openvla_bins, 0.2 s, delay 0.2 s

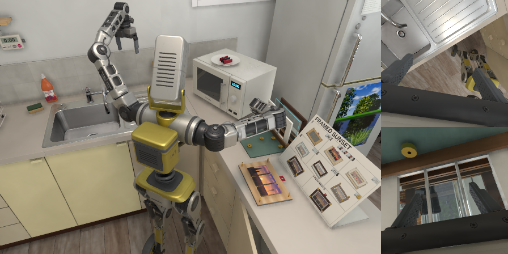R 510 -31 1526, 70 44 56, -25 -58 77, 87. L -345 -430 1414, 1 80 60, 88 28 -39, 110. Base. Camera 1007, -1 -80 -60

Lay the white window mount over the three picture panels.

128 127 127 128 128 128 133 128 128 128 128 128 128 255 128 128 128
